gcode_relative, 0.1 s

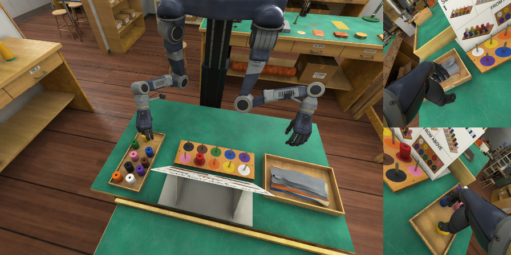R 414 -259 99, 1 0 -100, 94 35 1, 51, tips 15 14 125, 24 79 126, 7 80 125, -10 40 66, -22 40 59. L 327 424 152, 0 -12 -99, -100 0 0, 47, tips 15 -16 124, 21 -78 125, 4 -78 125, -13 -78 122, -28 -80 109. Base. Camera 924 78 836, -62 -14 -77, -22 98 0

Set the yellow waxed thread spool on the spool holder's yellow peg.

T1 G91 G1 X-2.7 Y-14.1 Z-9.2 A0.0 B0.0 C0.0 S50.9
T2 G91 G1 X0.0 Y0.0 Z0.0 A0.0 B0.0 C0.0 S46.3
